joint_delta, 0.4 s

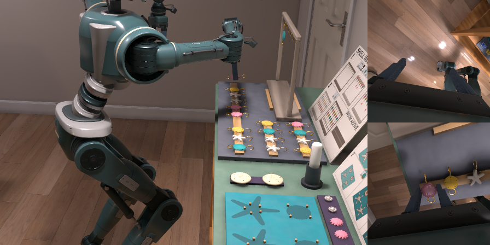R joints 89 1 -88 64 80 -90 -89, 544 34 68, 14 -4 -99, -47 -88 -3, 38. L joints -4 108 5 111 106 -84 22, 362 431 130, 0 0 -100, 0 -100 0, 110. Torso joints 276. Base. Camera -469 -1621 722, 39 82 -41, 91 -42 2

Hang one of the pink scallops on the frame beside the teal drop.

R560517459584408482560493 B500500500
